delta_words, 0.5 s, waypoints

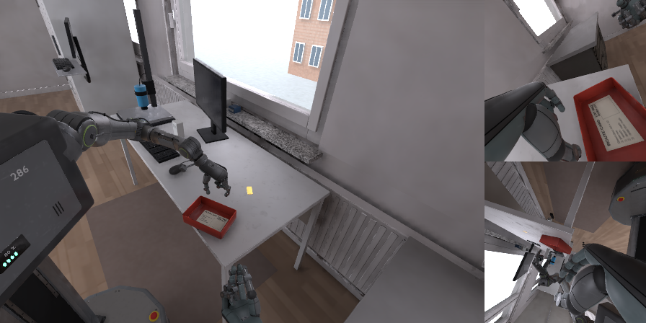R 24 656 363, -19 -60 78, -43 76 48, 30, tips 18 32 148, 28 80 149, 8 80 149, -11 48 78, -25 46 71. L -82 718 764, 8 100 -3, -95 9 28, 49, tips 18 -7 148, 18 -96 144, 7 -52 89, -12 -48 79, -25 -47 70. Camera 812, 2 57 82, 100 -4 0

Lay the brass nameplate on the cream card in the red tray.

R right 0 close 1t500500500i500500500m500500500r500501499l501500500 L right 83 down 17 away 68 tipaway 1 ccw 13 tipleft 3 close 22t501483481i502510486m500500500r500500500l500500499
